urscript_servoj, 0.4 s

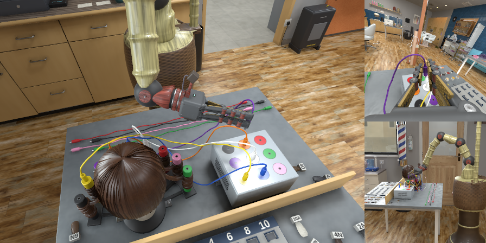R joints 12 28 34 94 99 75 8, 673 139 236, 43 89 -17, 89 -37 27, 12. Torso joints 231. Base. Camera 1037 -116 674, -66 14 -74, 23 97 -2
servoj([0.2023, 0.4923, 0.5929, 1.6337, 1.7268, 1.3126, 0.1369])
rq_move(232)
set_torso([0.231])
set_base([0.000, 0.000, 0.0000])

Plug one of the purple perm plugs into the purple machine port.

servoj([0.1837, 0.6266, 0.6888, 1.6156, 2.1894, 1.4187, 0.1504])
rq_move(255)
set_base([0.000, 0.000, -0.0004])
